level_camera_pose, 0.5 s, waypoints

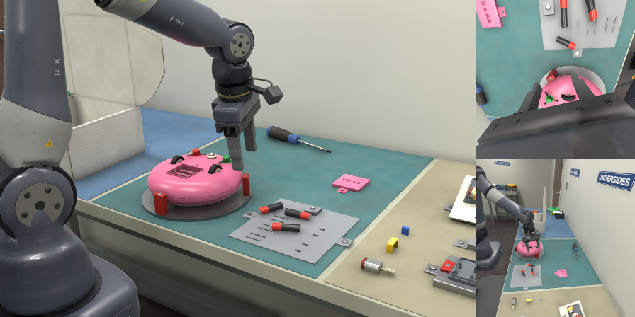R -5 362 949, 8 99 14, -36 16 -92, 61. Base. Camera 464, -2 36 93, 100 5 0
R499590487508599514464516408061 B500500500

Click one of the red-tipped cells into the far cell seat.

R509598477501600502417502444061
